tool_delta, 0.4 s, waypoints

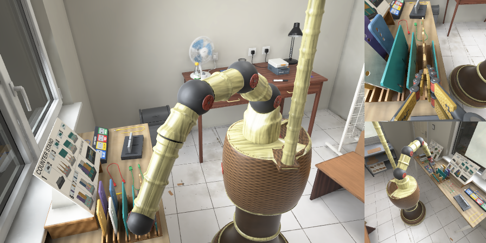R -204 863 737, -14 70 70, 98 -1 20, 4. Base. Camera 871, -3 51 86, 100 6 0

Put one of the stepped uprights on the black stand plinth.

R602500431503499496496 B500500500
